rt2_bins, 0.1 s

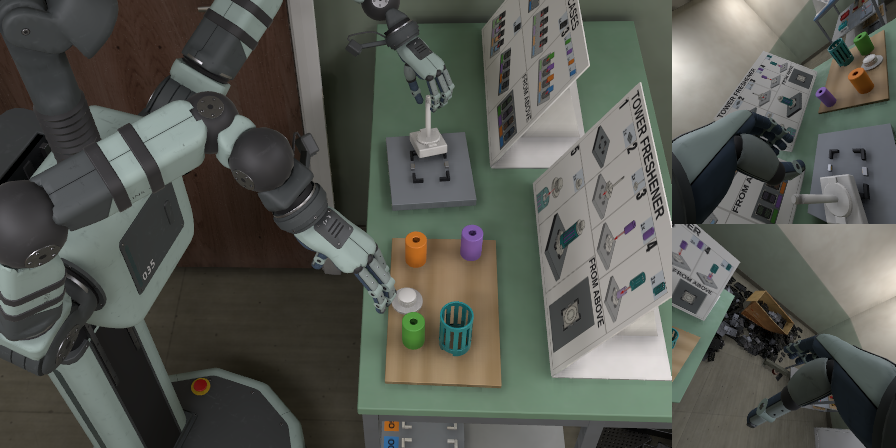R 472 -59 1288, 0 0 -100, 99 -15 0, 81, tips 13 -10 103, 18 89 104, 3 90 105, -11 90 102. L 387 520 1032, 19 -14 -97, -89 41 -23, 26, tips 12 -20 104, 18 -58 105, 3 -58 105, -11 -59 102. Base. Camera 733 -627 2165, -28 57 -78, 93 36 -7

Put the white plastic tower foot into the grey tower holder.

0 128 128 128 128 128 128 0 128 128 128 128 128 128 128 128 128 128 128 128 124 138 127 122 127 136 172 128 128 128 128 128 128 128 128 128 128 128 128 128 128 128
